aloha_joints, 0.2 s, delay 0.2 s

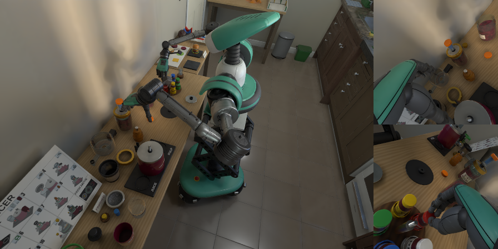R joints 98 55 -107 90 131 -63 -80, 470 -181 109, -1 4 -100, -18 98 4, 5, tips 15 37 125, 24 57 125, 6 57 125, -10 40 66, -22 39 60. L joints 77 115 -46 123 116 -71 -5, 345 391 355, 0 0 -100, -94 34 0, 96, tips 15 12 123, 21 -106 124, 4 -106 125, -13 -107 122, -28 -104 102. Torso joints 267. Base. Camera -8 931 996, 17 -64 -75, -95 -31 6
[1.349, 2.008, -0.799, 2.155, 2.017, -1.238, -0.085, 1.00, 0.015, 0.012, 0.123, 0.021, -0.106, 0.124, 0.004, -0.106, 0.125, -0.013, -0.107, 0.122, -0.028, -0.104, 0.102, 1.704, 0.966, -1.859, 1.579, 2.287, -1.101, -1.400, 0.05, 0.015, 0.037, 0.125, 0.024, 0.057, 0.125, 0.006, 0.057, 0.125, -0.010, 0.040, 0.066, -0.022, 0.039, 0.060, 0.267, 0.000, 0.000, 0.000]

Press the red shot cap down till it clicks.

[1.341, 1.995, -0.794, 2.149, 2.009, -1.240, -0.079, 1.00, 0.015, 0.012, 0.123, 0.021, -0.106, 0.124, 0.004, -0.106, 0.126, -0.013, -0.107, 0.122, -0.028, -0.104, 0.102, 1.662, 0.949, -1.859, 1.551, 2.282, -1.081, -1.428, 0.05, 0.016, 0.037, 0.125, 0.024, 0.057, 0.126, 0.007, 0.057, 0.126, -0.010, 0.040, 0.067, -0.022, 0.039, 0.060, 0.266, 0.000, 0.000, 0.000]
